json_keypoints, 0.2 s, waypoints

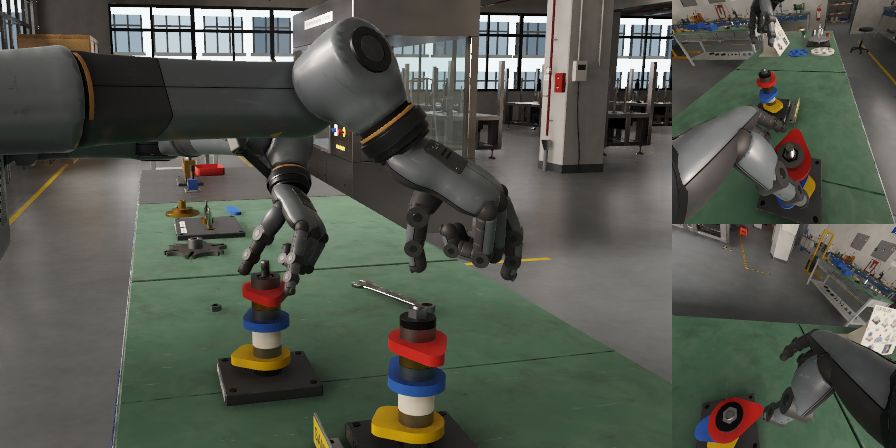R 600 -453 238, 13 22 -97, 77 -64 -5, 48, tips 17 2 123, 27 90 125, 6 43 75, -13 40 67. L 482 -129 152, -47 -16 -87, -46 88 9, 62, tips 17 7 123, 28 -100 125, 6 -44 73, -13 -40 65. Base. Camera 273 -1059 415, 30 93 -20, 95 -31 0
{"right": {"points": [584.7, -479.8, 353.9, 574.2, -431.3, 239.5, 626.2, -474.4, 236.4], "thumb": [16.7, 2.5, 123.2], "index": [27.5, 89.9, 125.1], "middle": [5.6, 43.2, 74.7], "ring": [-13.1, 40.3, 66.6]}, "left": {"points": [538.1, -110.3, 256.5, 462.7, -92.9, 156.0, 500.8, -165.7, 148.6], "thumb": [16.9, 6.9, 123.4], "index": [28.5, -100.4, 125.3], "middle": [5.6, -43.8, 73.3], "ring": [-13.1, -39.9, 64.7]}, "base": [0.0, 0.0, 0.000]}

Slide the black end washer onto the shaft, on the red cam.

{"right": {"points": [584.4, -479.5, 354.4, 574.0, -431.0, 240.1, 625.9, -474.1, 237.0], "thumb": [16.9, 2.5, 123.3], "index": [28.0, 90.0, 125.1], "middle": [5.6, 43.3, 74.8], "ring": [-13.1, 40.1, 67.1]}, "left": {"points": [537.7, -110.2, 257.0, 460.6, -89.5, 156.9, 502.1, -168.8, 148.8], "thumb": [17.0, 13.1, 121.7], "index": [28.9, -105.7, 123.5], "middle": [5.6, -43.9, 73.9], "ring": [-13.3, -39.7, 66.3]}}
